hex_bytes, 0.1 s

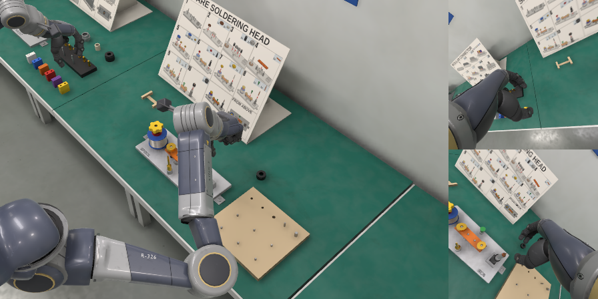R -19 930 848, -1 100 5, 54 -4 84, 33, tips 15 23 125, 24 71 126, 6 70 126, -10 40 64, -21 39 59. L -443 904 1166, 0 100 -1, -53 -1 -85, 48, tips 15 -15 124, 24 -78 125, 6 -78 125, -10 -40 66, -21 -39 60. Base. Camera 1097, 0 74 67, 100 0 0

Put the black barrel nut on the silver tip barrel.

7588BA8ED8177EA803A8A8008008008008008008008008008008008008008008008008008008008008007DB800800800800800800800800800800800800800800800800800800
